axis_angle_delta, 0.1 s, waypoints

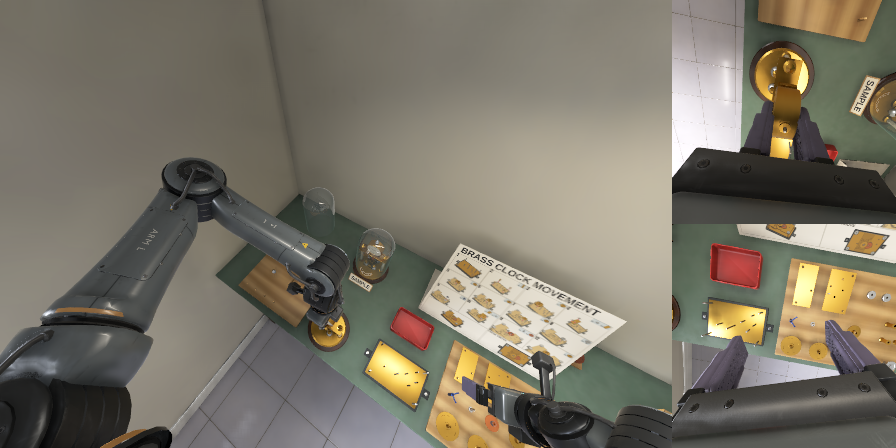R 404 -248 261, 24 9 -97, 35 -94 0, 94. L 354 159 188, 3 1 -100, 100 -1 3, 27. Base. Camera 221 40 881, 49 32 -81, 55 -84 0

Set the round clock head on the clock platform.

right position: 0.0 0.0 0.0
left position: 0.1 0.0 0.1; rotation: -0.49 -0.12 -0.87 0.1; gripper: 0.0
base: 0.0 0.0 0.0
